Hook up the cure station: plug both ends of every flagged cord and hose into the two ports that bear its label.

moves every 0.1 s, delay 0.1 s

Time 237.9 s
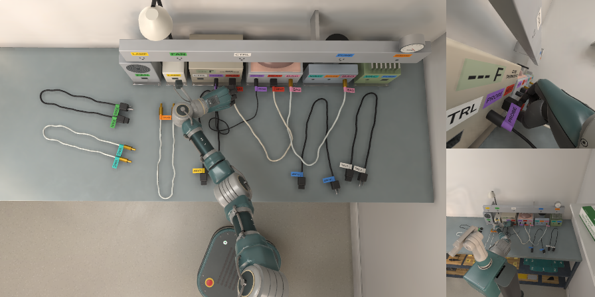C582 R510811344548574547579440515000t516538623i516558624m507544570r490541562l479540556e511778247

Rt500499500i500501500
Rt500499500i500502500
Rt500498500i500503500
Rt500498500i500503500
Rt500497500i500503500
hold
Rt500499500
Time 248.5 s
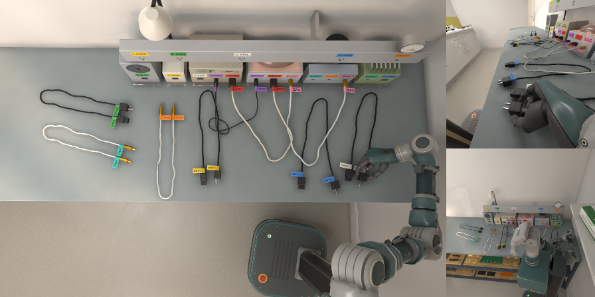C582 R634819266475576440407498537016t515525624i515569625m507544574r490540566l479539560e653769211

Rt500504500i500496500
Rt500504500i500495500
Rt500505499i500494499
Rt502518494i503482494m500500498r500501498l500501498
Rt503530488i505471488m500500497r500500497l501500497
Rt504533485i506468485
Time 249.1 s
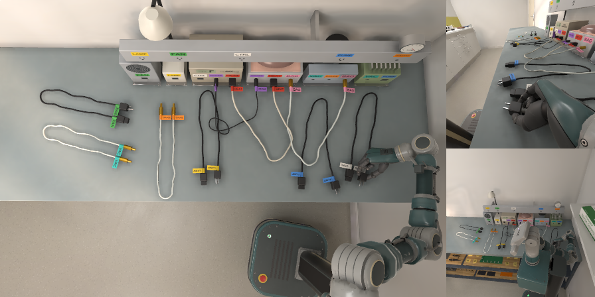C582 R634819266475576440407498537010t515529624i516565625m507544573r490540565l479539559e653769211

R498498499t504534486i506467485m500500497r500500497l501500497
R498489499m500500497r500500497
R498480499500501500500t503533486m500500497l500500497
R497472500500502500500m500500497r500500497l500500498
R495471501500503500500
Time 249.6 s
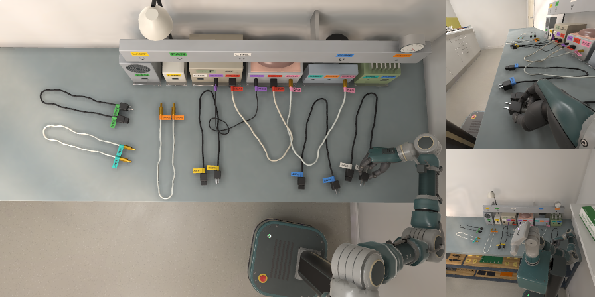C582 R633813266474576440407498538009t515530624i515565625m507544568r490540561l479539555e654768210

R496480501m500500497r500501497l500501498
hold
Rt504533485m500500497l500501498
hold
Rm499501498r499501499l500501499
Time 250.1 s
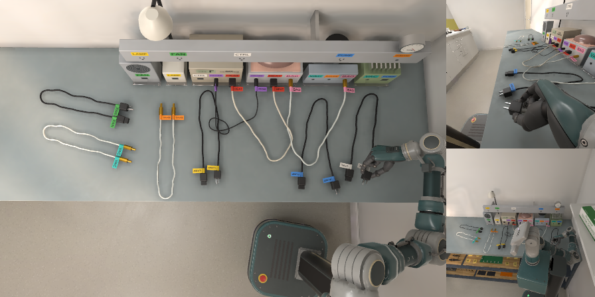C582 R632806267473576441408498540009t515530624i515565625m507544564r490541557l479540552e656766208

hold
R497500499
R496500500500501500500r500502499l500501499
hold
hold
hold
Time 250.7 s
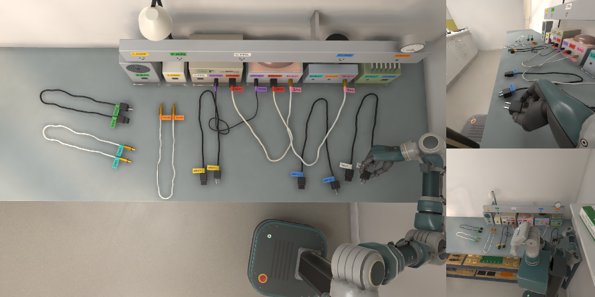C582 R632807267472576441408498540009t515531624i515565625m506545563r490543556l478542551e656766208

R492487503500506500500
R483476507500512500500
R477471510501516500500
R475471512500518500500
R474474513500519500500
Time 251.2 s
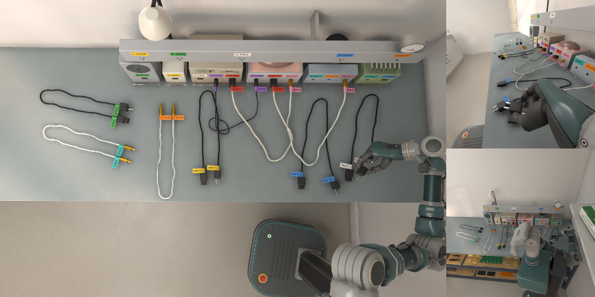C582 R624797271462576447417497556009t515531624i515565625m506545563r490543556l478542550e656767205

R473479513500519500500e491512491
R473483513500519500500e485519493
R473485512500519500500e487517493
R473487512501519500500
R473489512501519501500
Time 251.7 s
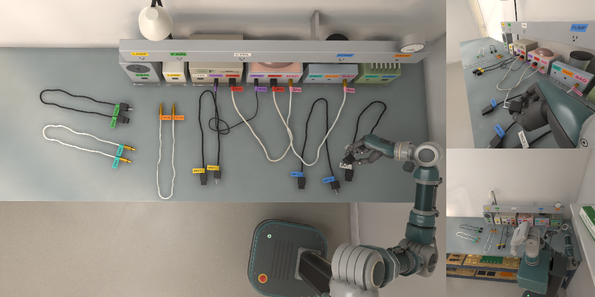C582 R610787279446576463442498581009t515531624i515565625m506545563r490543556l478542550e651773200

R473491512500519501500
R473492512500519500500
R473494512500519500500
R472495512500519500500
R472496511500519500500
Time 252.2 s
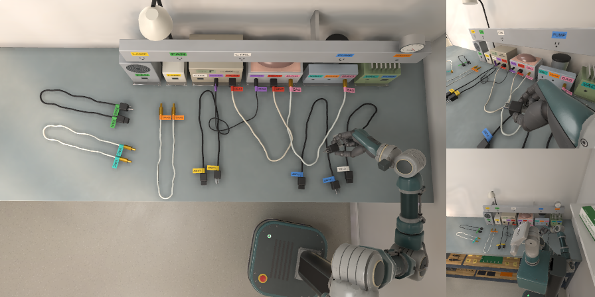C582 R595783287437576484473498596009t515531624i515565625m506545563r490543556l478542550e647777196

R472497511500519500500
R472498512500519500500
R472498512500519500500
R472498512500519499500t503532486i507466484
R471499512500519499500
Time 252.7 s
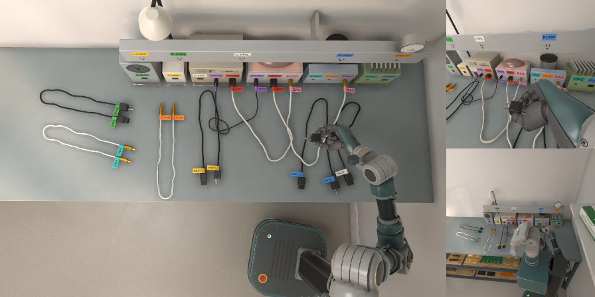C582 R581782295435576507508498600009t515531624i515565625m506545563r490543556l478542550e639784198

R471498512501520500500
R472496512500520500500
R472493512500519500500
R472490513500519499500
R472489513500519499500e459510537
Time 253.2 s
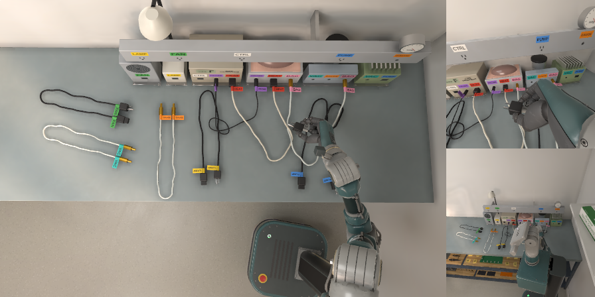C582 R566780302442576529542498591009t515531624i515565625m506545563r490543556l478542550e621796209

R472489513500519499500e456507536
R472489513500520500500e448505532
R471488512500520500500
R471488512500519499500
R472488513500519499500
